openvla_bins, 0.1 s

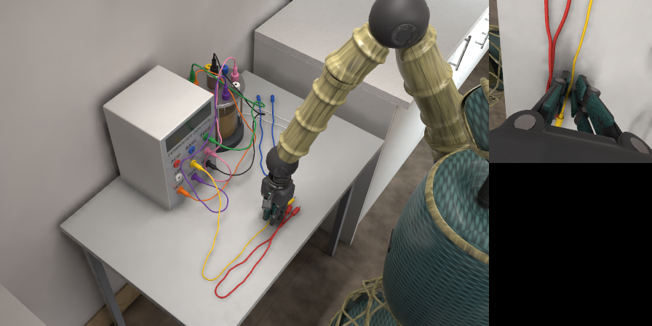R 85 152 1529, -6 68 73, -72 -53 44, 14. Base. Camera 1283, 2 -65 -76

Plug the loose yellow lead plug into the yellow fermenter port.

128 128 128 128 128 128 0 128 128 128
